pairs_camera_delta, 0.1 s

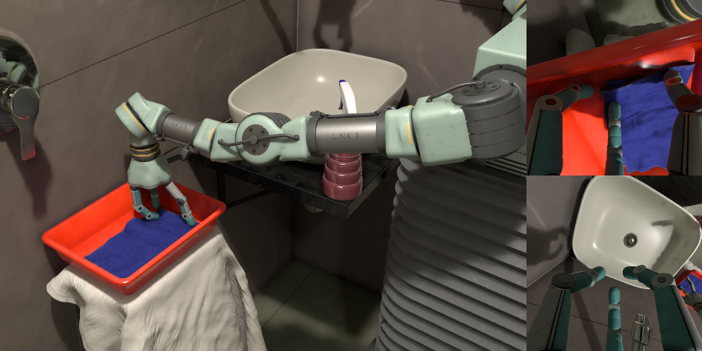R 160 -470 1441, 1 84 54, -61 43 -66, 30, tips 0 -23 147, 20 12 147, -20 12 147. L -232 84 1303, 4 85 53, 94 15 -31, 70, tips 0 83 146, 37 -21 147, -3 -1 144. Camera 1482, -1 -84 -54

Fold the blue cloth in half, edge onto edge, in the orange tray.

R: position x=+0 y=+0 z=+1 grip=+1 thumb thumb_x=+0 thumb_y=+0 thumb_z=+0 index index_x=+0 index_y=+0 index_z=+1 middle middle_x=+0 middle_y=+0 middle_z=+1 | L: position x=-3 y=+3 z=-3 rotation rx=+0.0 ry=+0.0 rz=+0.1 grip=+1 thumb thumb_x=+0 thumb_y=+0 thumb_z=+0 index index_x=+0 index_y=+0 index_z=+0 middle middle_x=-1 middle_y=-1 middle_z=+1
